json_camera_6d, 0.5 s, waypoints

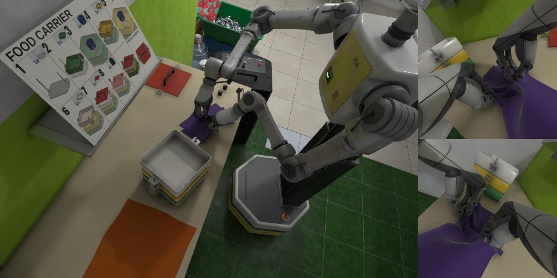R -18 -127 1223, -1 64 77, -53 65 -54, 1, tips 17 44 134, 26 57 136, 6 65 134, -11 56 131. L 33 -67 1191, -25 40 88, 88 -28 38, 0, tips 17 -44 134, 26 -55 136, 7 -60 133, -12 -53 131. Base. Camera 1817, 14 -54 -83
{"right": {"position": [-0.018, -0.127, 1.223], "rotation": [0.851, 0.409, -0.330, -0.526, 0.653, -0.545], "gripper": 0.001, "thumb": [0.017, 0.044, 0.134], "index": [0.026, 0.057, 0.136], "middle": [0.006, 0.065, 0.134], "ring": [-0.011, 0.056, 0.131]}, "left": {"position": [0.033, -0.067, 1.191], "rotation": [-0.396, -0.872, 0.288, 0.884, -0.278, 0.376], "gripper": 0.000, "thumb": [0.017, -0.044, 0.134], "index": [0.026, -0.055, 0.136], "middle": [0.007, -0.060, 0.133], "ring": [-0.012, -0.053, 0.131]}, "base": [0.000, 0.000, 0.000]}

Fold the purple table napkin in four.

{"right": {"position": [-0.011, -0.160, 1.169], "rotation": [0.818, 0.457, -0.350, -0.574, 0.602, -0.556], "gripper": 0.000, "thumb": [0.018, 0.060, 0.128], "index": [0.022, 0.043, 0.131], "middle": [0.006, 0.065, 0.134], "ring": [-0.011, 0.056, 0.131]}, "left": {"position": [0.036, -0.098, 1.135], "rotation": [-0.337, -0.891, 0.305, 0.902, -0.213, 0.376], "gripper": 0.000, "thumb": [0.019, -0.059, 0.128], "index": [0.022, -0.042, 0.131], "middle": [0.007, -0.060, 0.133], "ring": [-0.012, -0.052, 0.131]}, "base": [0.000, 0.000, 0.000]}
